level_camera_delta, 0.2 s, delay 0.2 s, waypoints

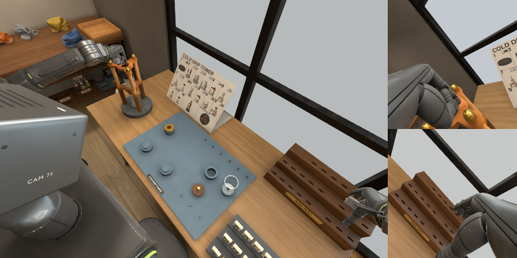R 426 484 129, 0 100 0, 66 0 75, 81, tips 13 -10 103, 18 89 104, 3 90 105, -11 90 102, -24 88 86. L -300 461 751, 16 91 37, -17 40 -90, 0, tips 18 -37 68, 15 -39 104, 5 -37 63, -9 -34 56, -19 -33 50. Base. Camera 820, 2 78 62, 100 -3 0

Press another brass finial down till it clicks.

R500500500 L498512501500500500500t501499501i500500500m500500500r500500500l501501501 B500500500
